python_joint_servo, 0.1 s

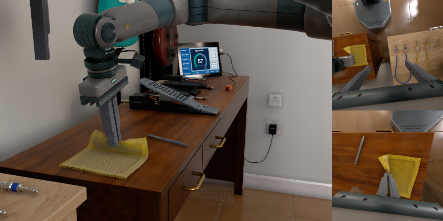R joints 96 24 -103 97 -89 91 -104, 605 -134 795, -1 -22 -97, 6 97 -22, 5. L joints 109 28 -90 88 107 -99 61, 634 136 1014, 0 0 -100, 0 100 0, 128. Torso joints 565. Camera 229 593 1068, 31 -92 -24, -95 -32 0
right.servo_j([1.671, 0.413, -1.799, 1.698, -1.561, 1.591, -1.807])
right.gripper.move(0.005)
left.servo_j([1.910, 0.485, -1.575, 1.529, 1.864, -1.735, 1.068])
left.gripper.move(0.128)
torso.move(0.565)

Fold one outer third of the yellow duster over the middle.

right.servo_j([1.663, 0.315, -1.833, 1.637, -1.566, 1.644, -1.772])
right.gripper.move(0.006)
